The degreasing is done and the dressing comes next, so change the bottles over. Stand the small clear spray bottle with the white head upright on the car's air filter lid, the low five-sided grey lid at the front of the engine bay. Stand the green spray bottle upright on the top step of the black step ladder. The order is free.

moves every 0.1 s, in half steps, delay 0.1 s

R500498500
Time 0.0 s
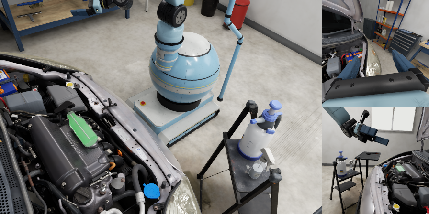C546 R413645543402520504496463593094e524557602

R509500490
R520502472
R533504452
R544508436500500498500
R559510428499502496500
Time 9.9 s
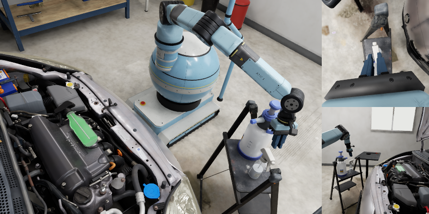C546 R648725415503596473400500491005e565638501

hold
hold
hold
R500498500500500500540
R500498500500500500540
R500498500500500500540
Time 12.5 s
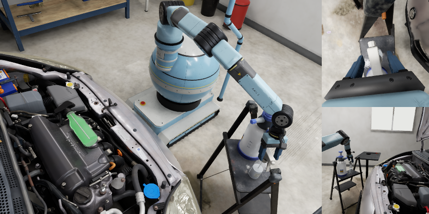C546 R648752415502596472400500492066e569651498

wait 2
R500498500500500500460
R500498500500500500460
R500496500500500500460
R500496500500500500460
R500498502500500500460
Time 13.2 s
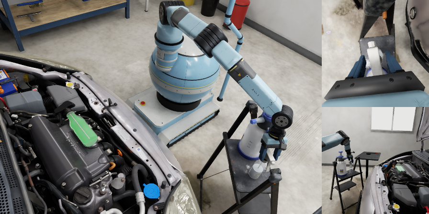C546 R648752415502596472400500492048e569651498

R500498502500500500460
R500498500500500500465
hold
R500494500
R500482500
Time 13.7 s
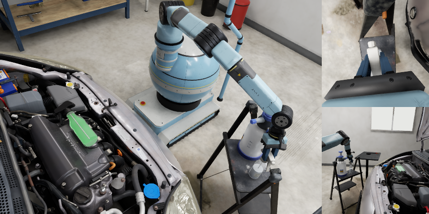C546 R648752415503596472400500492028e569652497

R500464500
R500442502
R500426502e489468506
R502414500
R500410500
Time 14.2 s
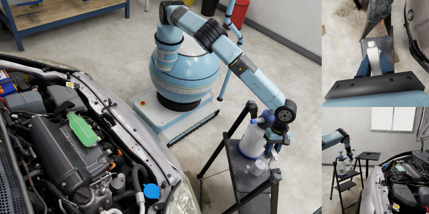C546 R648739415502596472400500492028e567644499

R500416502
R500432500
R502458500
hold
hold
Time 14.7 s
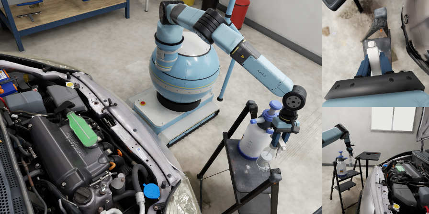C546 R648723415503596472400500492028e566637501

hold
R474488504
R447478509
R421466513
R412462518
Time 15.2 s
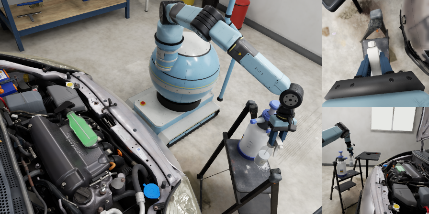C546 R639720416503596472400500492028e557629502

R402456520
R401456524e412440522
R401454528
R402452530
R404452534
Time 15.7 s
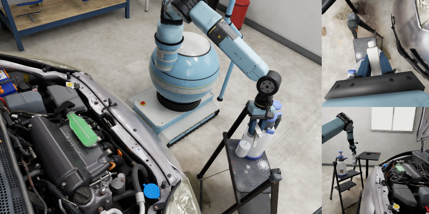C546 R615710422503596472400500492028e534612510

R405452536
R405452536502504502500
R405452536500508502500
R405456538500512500500
R403456538500518500500
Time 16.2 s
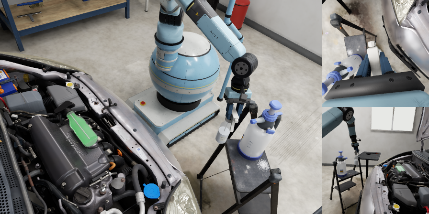C546 R586697433501596472400500497028e516596524

R401458536500522500500
R401460536500526502500e457454562
R396464535502530502500e463458561
R396466533502534500500
R396468531500536500500
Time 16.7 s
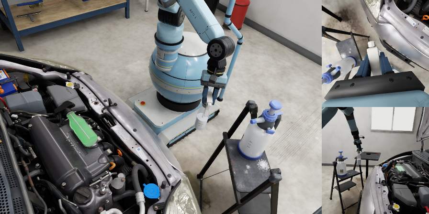C546 R562689442495596473402500519028e506583542

R394472531500536502500
R394474531500538502500
R394476531500538500500
R394478531500538500500
R391478530500538502500
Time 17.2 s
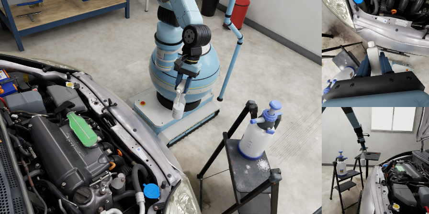C546 R530682452485596477416500555028e503574557

R391480530500538502500
R391482530500538500500
R392484532500538500500
R394484531500538500500
R394484531500536502500
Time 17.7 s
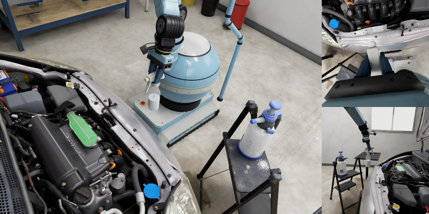C546 R501678460478596484441500580028e500570567

R394486531500536502500
R392486534500538500500
R392486536500538500500
R394488535500538500500
R394488535500538502500
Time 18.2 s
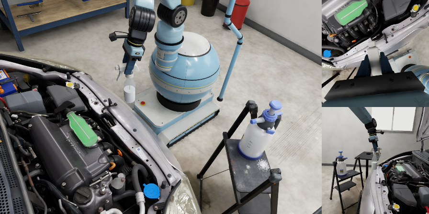C546 R472676469474596492472500596028e497569573

R394488535500536502500
R396490535500534500500
R394490535500532500500
R394490533500528500500
R394490533500524500500
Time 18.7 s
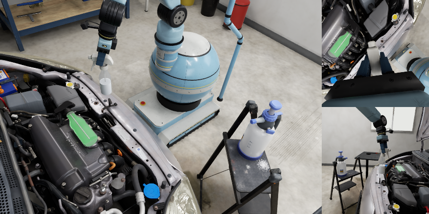C546 R446674478473596500500500600028e490571575

R394492533500520502500
R394492531500514502500
R396490531500510500500
R394492531500506500500e449522510
R395492529
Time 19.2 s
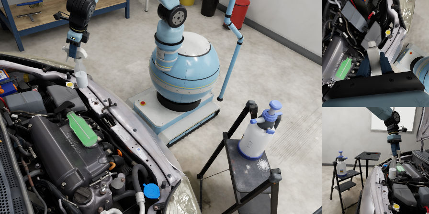C546 R414673487473596505515499599028e479576576

R401494524
R410494521
R428494518
R446494515
R473494506
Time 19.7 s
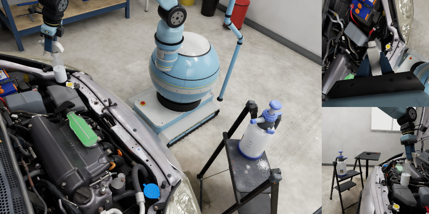C546 R393672493473596505515500599028e468582577

R492496503
hold
R502496502500502500500
hold
hold
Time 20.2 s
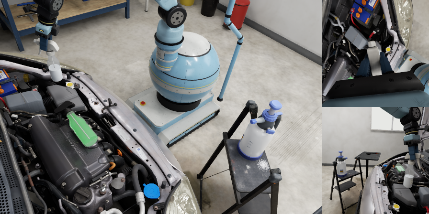C546 R391672493473596505516500599028e468582577

hold
hold
hold
hold
hold
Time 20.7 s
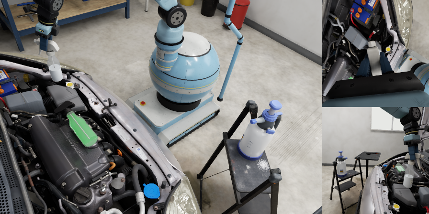C546 R391672493473596505516500599028e468582577

R507510491
R511526480
R512540476502500500500
R511542482504500501500
R508542487
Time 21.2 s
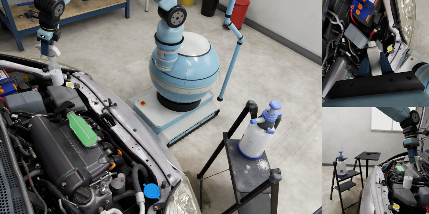C546 R393681489472596506516498599028e466585573

R507538491
R503530495
R504526497
R502520500
R502514500
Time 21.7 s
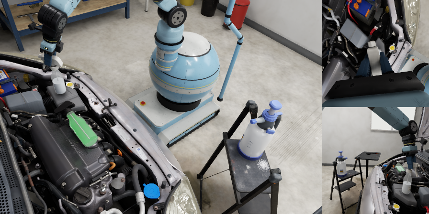C546 R394690487472596506516498599028e464588570

hold
hold
hold
R500504502500500500530
hold
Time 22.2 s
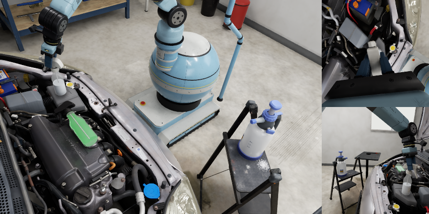C546 R394690487472596507516498599028e464588569

hold
hold
hold
hold
hold
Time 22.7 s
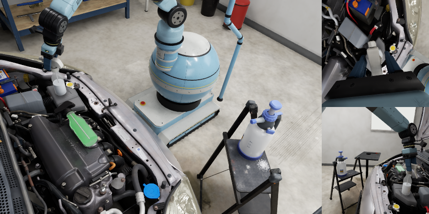C546 R394691487472596507516498599058e464588569

hold
hold
hold
R508476499500500500536
R514452498
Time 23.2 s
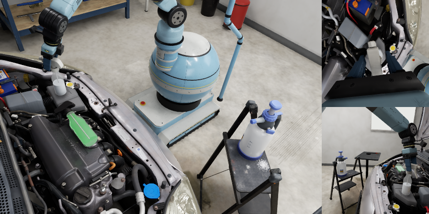C546 R394690487472596507516498599058e464588569

R517428493
R520420485
R536422462500502500500
R549438439500506500500
R556466422498514500500
